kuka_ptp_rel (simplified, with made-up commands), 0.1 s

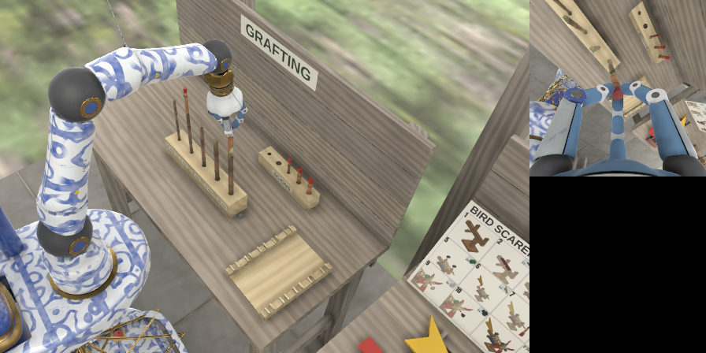R joints -11 14 -2 96 1 60 72, 532 78 1122, 17 4 -98, 44 -90 4, 10, tips 0 -13 146, 11 6 146, -11 6 146. Torso joints 569. Base. Camera 37 -704 2067, 39 49 -78, 82 -58 4

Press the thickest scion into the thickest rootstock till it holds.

PTP_REL {A1 0.04, A2 0.22, A3 -0.01, A4 0.58, A5 0.04, A6 -0.80, A7 -0.09}
GRIP(0.0)
